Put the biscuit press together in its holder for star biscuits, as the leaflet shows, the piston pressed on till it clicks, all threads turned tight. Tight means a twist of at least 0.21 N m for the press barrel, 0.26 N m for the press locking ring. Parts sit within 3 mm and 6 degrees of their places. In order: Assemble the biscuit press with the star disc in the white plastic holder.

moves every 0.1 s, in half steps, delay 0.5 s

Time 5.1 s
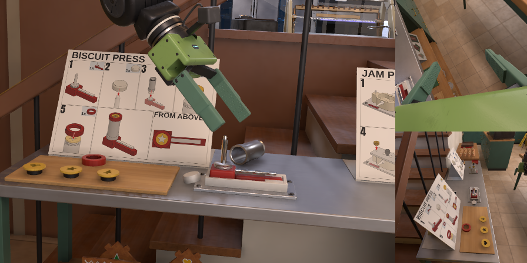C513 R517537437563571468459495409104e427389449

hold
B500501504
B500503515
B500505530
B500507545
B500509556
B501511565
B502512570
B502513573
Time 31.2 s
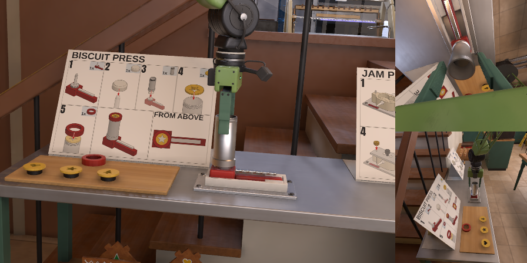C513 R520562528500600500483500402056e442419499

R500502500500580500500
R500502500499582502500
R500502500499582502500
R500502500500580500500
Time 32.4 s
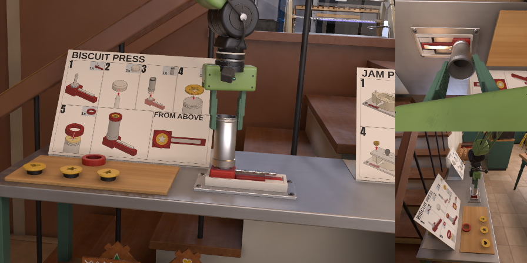C513 R520562528500600500400500500048e442419500

R500502500502580501500
R500502500502582501500
R500502500500582500500
R499502502500580500500
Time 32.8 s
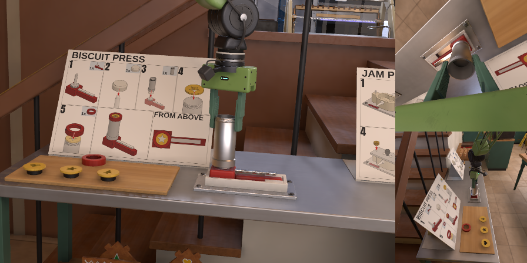C513 R520562528500600500418501557048e442419500

R500502500502580501500
R500502500500582500500
R500502500500582500500
R499502502500582500500
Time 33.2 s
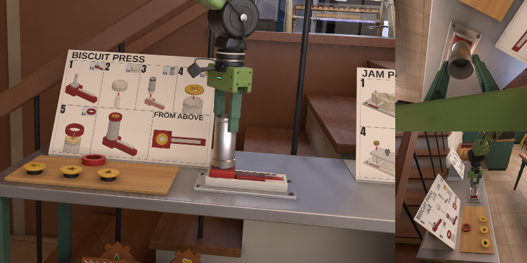C513 R520562528500600500465500594048e442419500

R500502500500580500500
R500502500500580500500
R500502500501582498500
R500502500500582500500
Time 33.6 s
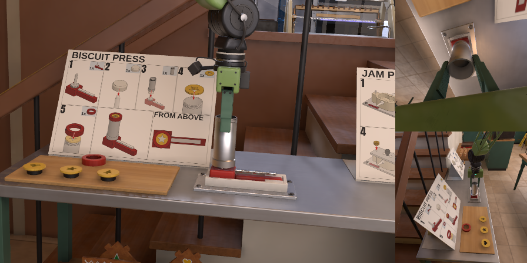C513 R520562528500600500525500597048e442419500

R500502500500580500500
R500502500500580500500
R500502500500582500500
R500502500500582500500
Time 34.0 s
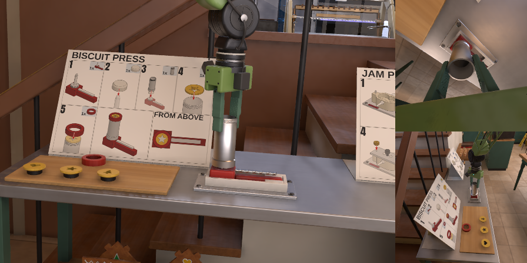C513 R520563528500600500576500565048e442419499

R500502500500580500500
R500502500500580500500
R500502500500582500500
R500502500500582500500
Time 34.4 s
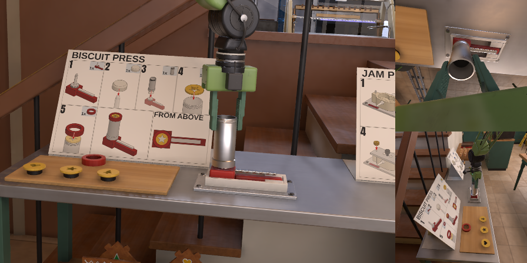C513 R520563528500600500600500510048e442419499

R500502500500580500500
R500502500500570500500
R500502500500542500500
hold
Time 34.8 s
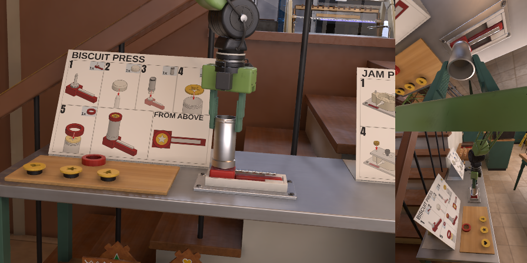C513 R520563528500600500587500451048e442419499

hold
R500502500500496500512
R500502500500488500500
R500502500500460500500
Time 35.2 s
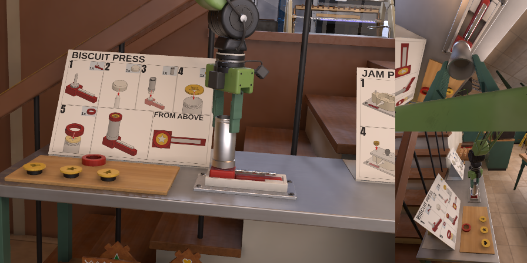C513 R520563528500600500554500416048e442419499

R500500500500434500500
R500498500500422500500
R502500501500418500500
R500500500500418500500
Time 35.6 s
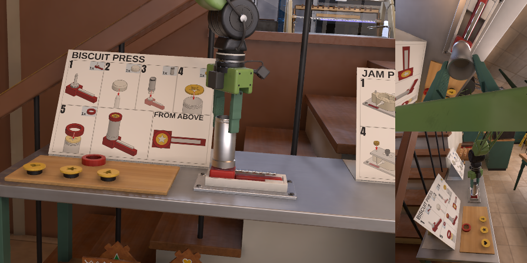C513 R520563528500600500557500418057e442419499

R500500500500418500500
R500500500500418500500
R500500500500420500500
R500500500500420500500
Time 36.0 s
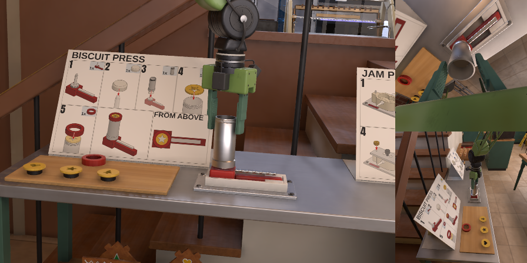C513 R520563528500600500591500459060e442419499

R500500500500418500500
R500500500500418500500
R500500500500420500500
R500500500500420500500
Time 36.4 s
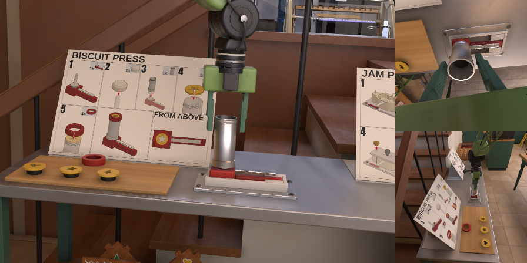C513 R520563528500600500598500519060e442420500

R500500500500418500500
R500500500500418500500
R500500500500420500500
R500500500500420500500
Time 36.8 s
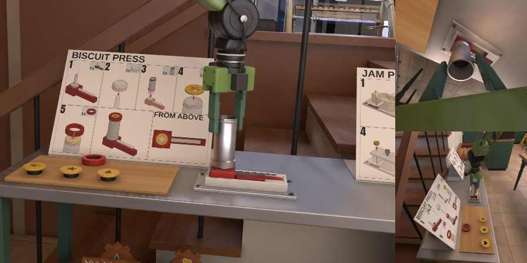C513 R520563528500600500569500572060e442419500

R500500500500418500500
R500500500500418500500
R500500500500420500500
R500500500500420500500
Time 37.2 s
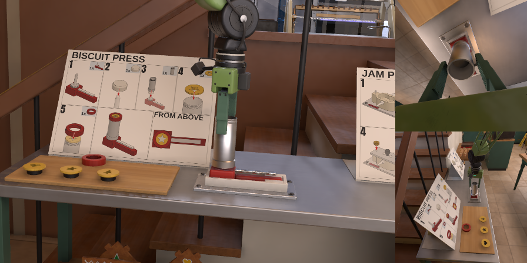C513 R520563528500600500515500599060e442419500

R500500500500418500500
R500500500500418500500
R500500500500420500500
R500500500500420500500
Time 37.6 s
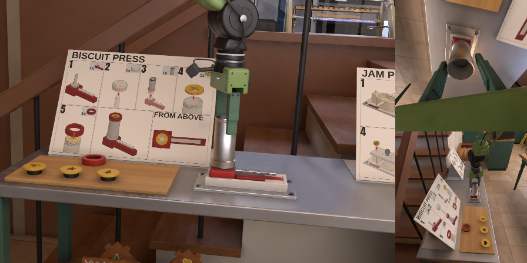C513 R520563528500600500456500590060e442419500

R500500500500418500500
R500500500500418500500
R500500500500420500500
R500500500500420500500
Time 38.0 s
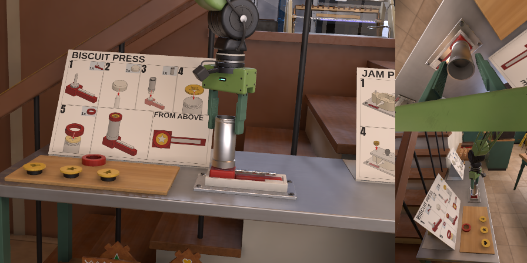C513 R520563528500600500412500548060e442419499

R500500500500418500500
R500500500500418500500
R500500500500418500500
R500500500500420500500
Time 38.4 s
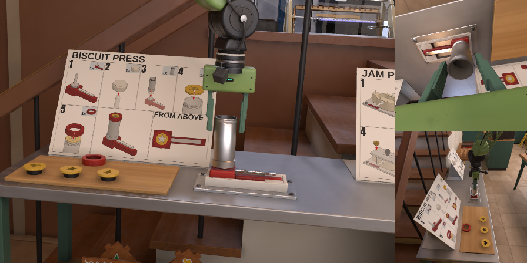C513 R520563528500600500401500489060e442419499

R500500500500420500500
R500500500500418500500
R500502500500418500500
R500500500500420500500
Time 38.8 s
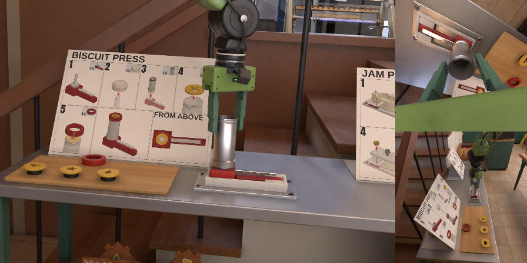C513 R520563528500600500425500433060e442419500

R500500500500428500475
R500500500500456500500
R500500500500494500500
R500500500500538500500
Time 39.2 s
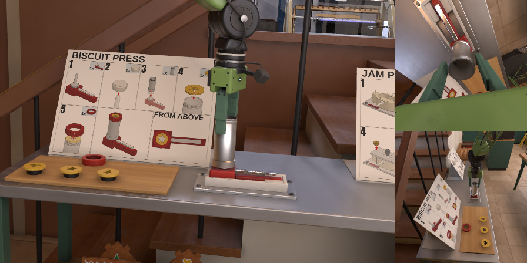C513 R520563528500600500477500403060e442420500

R500500500500570500500
R500500500500582500500
R500500500500582500500
R500500500500582500500
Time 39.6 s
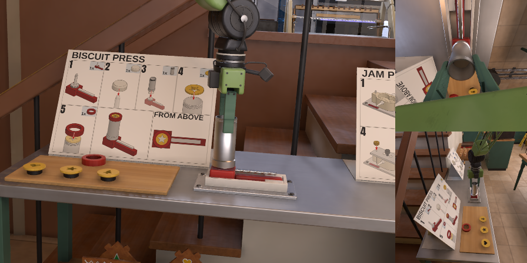C513 R520563528500600500509500400048e442420500

R500500500500582500500
R500500500500582500500
R500500500500582500500
R500500500500582500500
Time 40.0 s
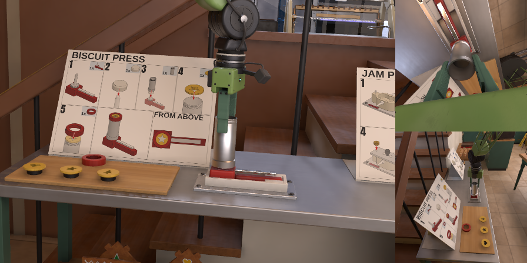C513 R520563528500600500455500411047e442420500

R500500500500582500500
R500500500500582500500
R500500500500582500500
R500500500500582500500
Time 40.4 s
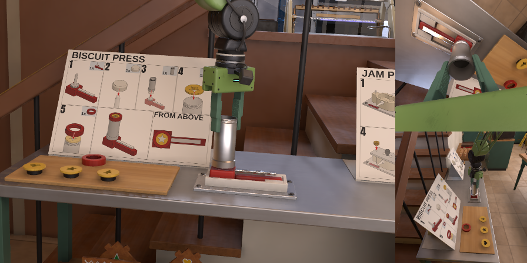C513 R520563528500600500412500453047e442420499

R500500500500582500500
R500500500500582500500
R500500500500582500500
R500500500500582500500
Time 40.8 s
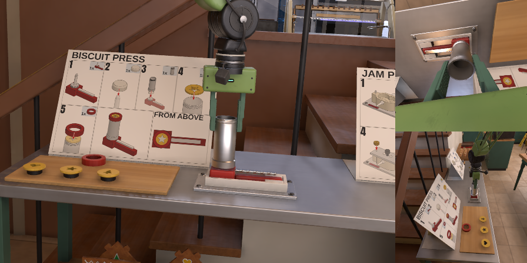C513 R520563528500600500401500513047e442419499

R500500500500582500500
R500500500500582500500
R500500500500582500500
R500500500500582500500
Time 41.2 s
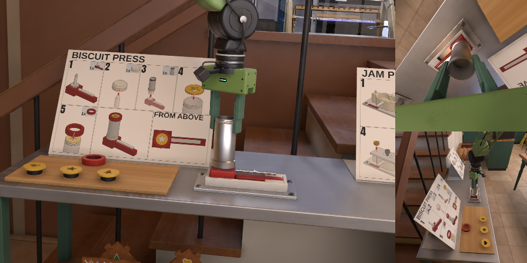C513 R520563528500600500427500568047e442419500

R500500500500582500500
R500500500500582500500
R500500500500582500500
R500500500500582500500
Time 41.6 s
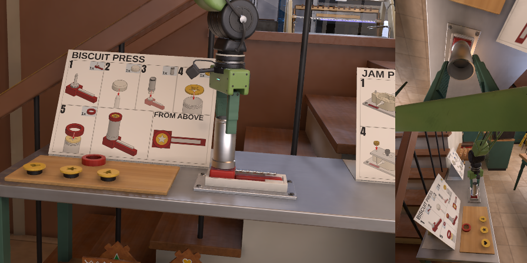C513 R520563528500600500480500598047e442420500

R500500500500582500500
R500500500500582500500
R500500500500582500500
R500500500500582500500
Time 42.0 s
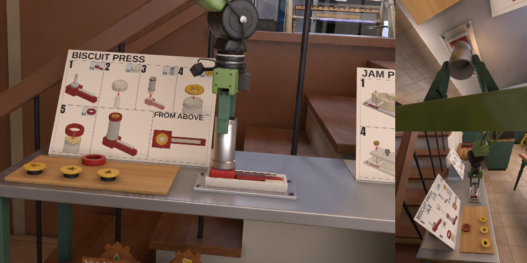C513 R520563528500600500540500592047e442420500

R500500500500582500500
R500500500500582500500
R500500500500582500500
R500500500500582500500
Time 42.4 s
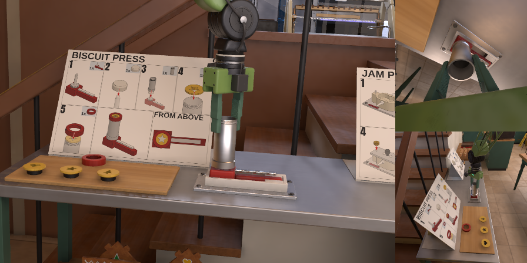C513 R520564528500600500586500551047e442420500

R500500500500582500500
R500500500500582500500
R500500500500582500500
R500500500500582500500
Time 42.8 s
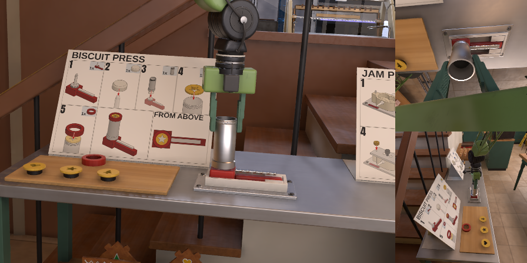C513 R520564528500600500600500492047e442420500

R500500500500566500500
R500500500500534500500
hold
hold
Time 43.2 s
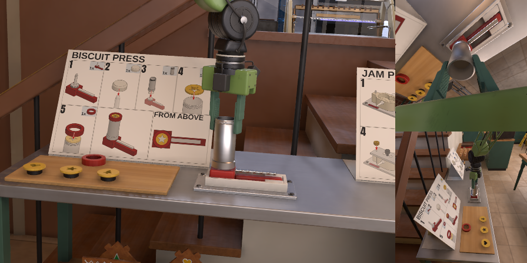C513 R520564528500600500577500436047e442420500

R500500500500498500512
R500500500500490500500
R500500500500462500500
R500500500500434500500
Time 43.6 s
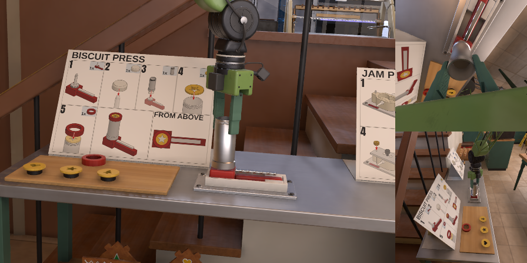C513 R520564528500600500554500416047e442420500

R500500500500420500500
R500500500500418500500
R500500500500420500500
R500500500500420500500
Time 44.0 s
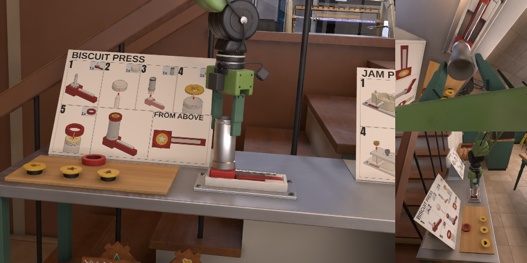C513 R520564528500600500564500423059e442420500

R500500500500418500500
R500500500500418500500
R500500500500420500500
R500500500500420500500
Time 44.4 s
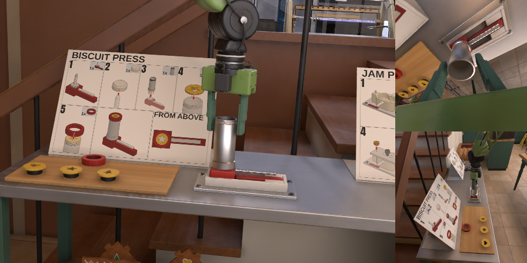C513 R520564528500600500596500473059e442420500

R500500500500418500500
R500500500500418500500
R500500500500420500500
R500500500500420500500
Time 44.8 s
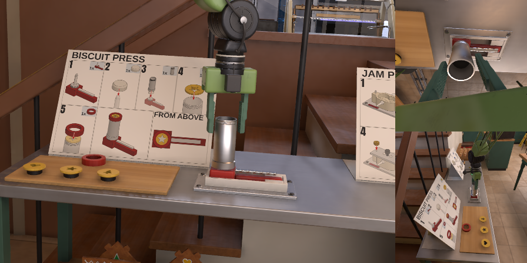C513 R520564528500600500594500534059e442420500

R500500500500420500500
R500500500500420500500
R500500500500418500500
R500500500500418500500
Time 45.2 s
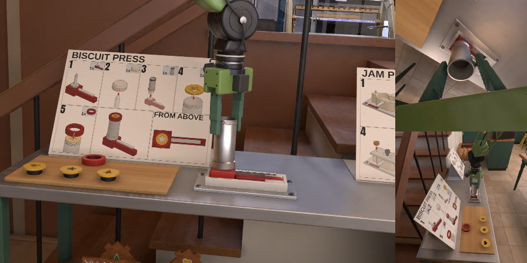C513 R520564528500600500558500582059e442420500

R500500500499420502500
R500500500499420502500
R500500500500418500500
R500500500500418500500
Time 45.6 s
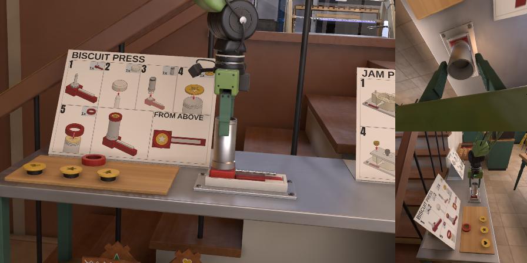C513 R520564528500600500501500600059e442420500

R500500500500420500500
R500500500500420500500
R500500500500420500500
R500500500500418500500
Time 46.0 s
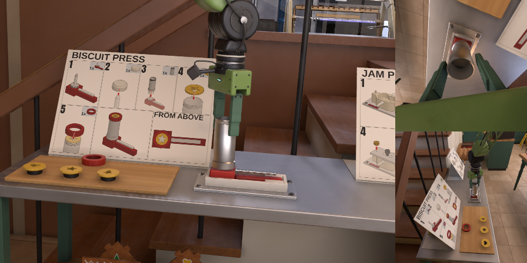C513 R520564528500600500443500582059e442420500

R500500500500418500500
R500500500500420500500
R500500500500420500500
R500500500500418500500
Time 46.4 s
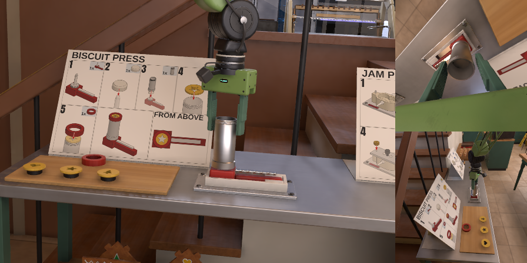C513 R520564528500600500406500535059e442420500

R500500500500418500500
R500500500500420500475
R500500500500440500500
R500500500500470500500
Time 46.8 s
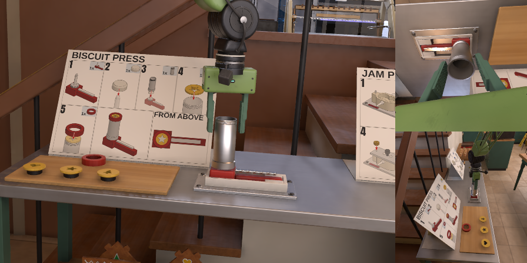C513 R520564528500600500403500475059e442420500

R500500500500512500500
R500500500500554500500
R500500500500578500500
R500500500500584500500
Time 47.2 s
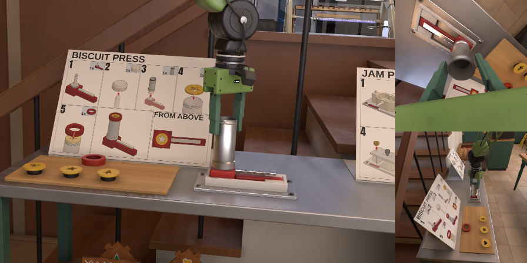C513 R520564528500600500431500428050e442420500

R500500500500584500500
R500500500500582500500
R500500500500582500500
R500500500500584500500
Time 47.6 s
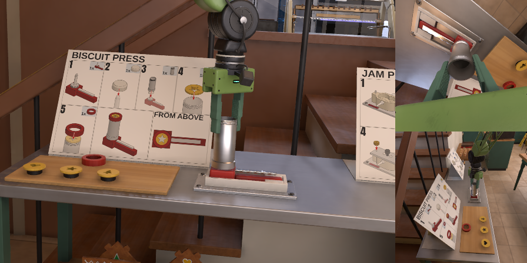C513 R520564528500600500412500452047e442420500

R500500500500584500500
R500500500500584500500
R500500500500584500500
R500500500500582500500
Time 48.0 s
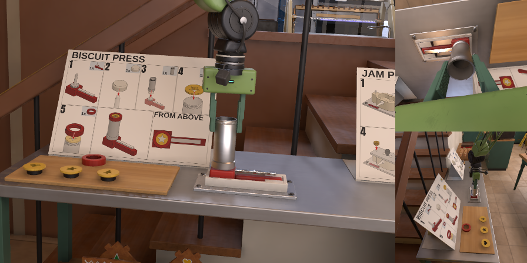C513 R520564528500600500401500512047e442420500

R500500500500582500500
R500500500500584500500
R500500500500584500500
R500500500500582500500
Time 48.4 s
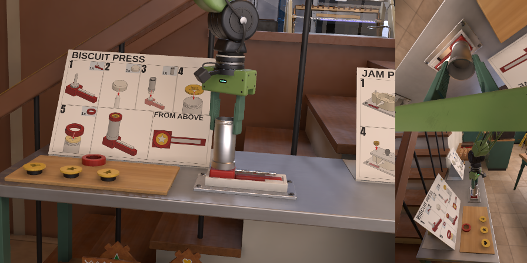C513 R520564528500600500427500568047e442420500

R500500500500582500500
R500500500500584500500
R500500500500584500500
R500500500500584500500
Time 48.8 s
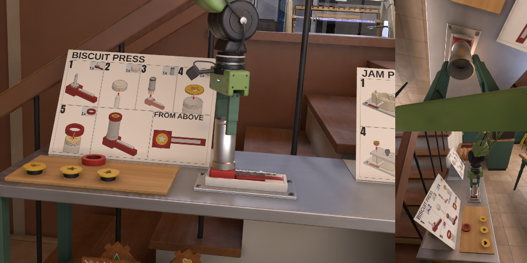C513 R520564528500600500481500598047e442420500

R500500500500582500500
R500500500500582500500
R500500500500584500500
R500500500500584500500
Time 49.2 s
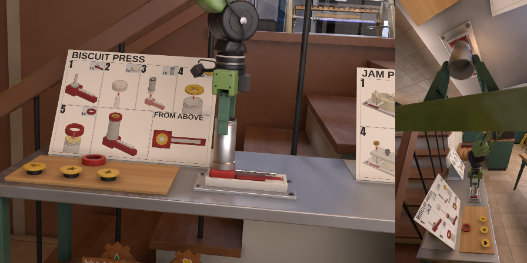C513 R520564528500600500542500591047e442420500

R500500500500582500500
R500500500500582500500
R500500500500584500500
R500500500500584500500
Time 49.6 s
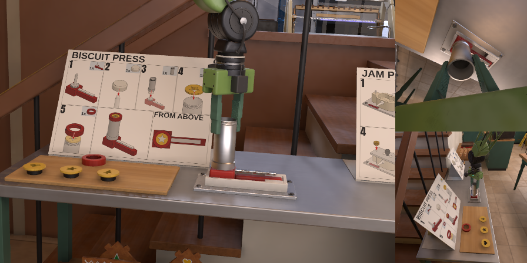C513 R520564528500600500587500549047e442420500

R500500500500584500500
R500500500500584500500
R500500500500564500500
R500500500500532500500
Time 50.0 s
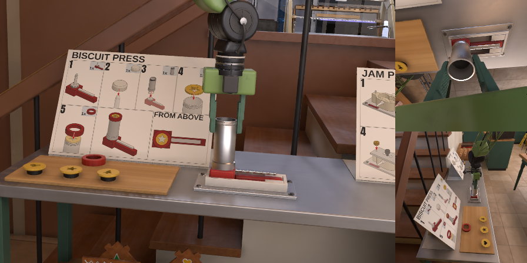C513 R520564528500600500599500489047e443420500

R500500500
hold
hold
R500500500500522500500
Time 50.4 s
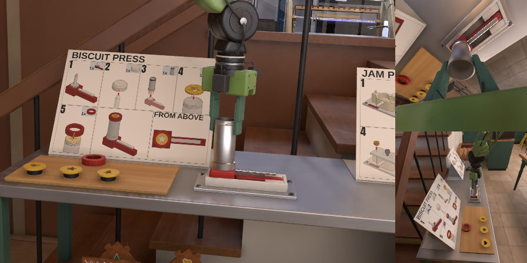C513 R520564528500600500579500438048e443420500

R500500500500552500500
R500500500500554500500
R500500500500530500500
hold
hold
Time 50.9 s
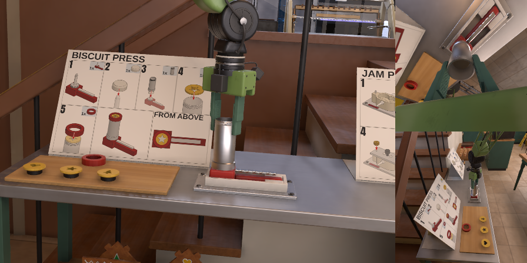C513 R520564528500600500574500433048e443420500

hold
hold
hold
hold
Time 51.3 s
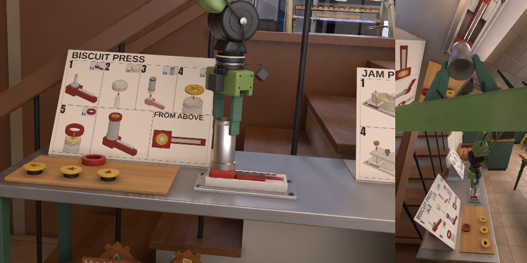C513 R520564528500600500556500417048e443420500

R500500500500502500517
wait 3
R500492500
R500458500
R500426500501494498497
R499418502503470488500
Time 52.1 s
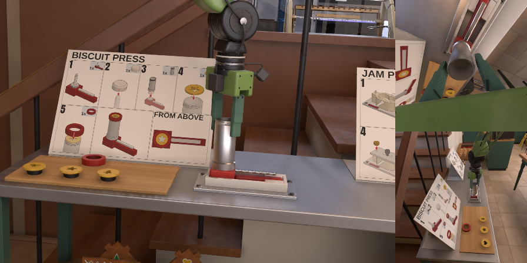C513 R520564528500600500556500417065e443420500

R492436502506448480500
R467470502505436479500
R442504499500430483500
R428524499496430485500
